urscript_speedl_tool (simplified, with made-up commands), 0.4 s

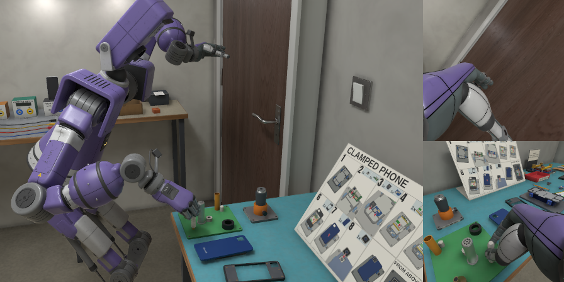R -56 594 1015, 34 83 44, 79 0 -61, 1, tips 15 34 124, 16 58 125, 6 44 71, -10 40 63. L 51 218 1601, 97 22 14, 12 10 -99, 96, tips 15 12 123, 21 -106 124, 4 -106 125, -13 -107 122. Base. Camera 664, 0 35 94, 100 0 0

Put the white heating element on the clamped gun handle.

right: speedl(in_tool([0.003, 0.000, -0.004, 0.00, 0.00, 0.00]), a=5)
right: rq_move(255)
right: set_thumb([0.000, 0.000, 0.000])
right: set_index([0.000, 0.000, 0.000])
right: set_middle([0.000, 0.001, -0.010])
right: set_ring([0.000, 0.001, -0.012])
left: speedl(in_tool([0.000, 0.000, 0.000, 0.00, 0.00, 0.00]), a=5)
left: rq_move(0)
left: set_thumb([0.000, 0.000, 0.000])
left: set_index([0.000, 0.000, 0.000])
left: set_middle([0.000, 0.000, 0.000])
left: set_ring([0.000, 0.000, 0.000])
set_base([0.000, 0.000, 0.000])
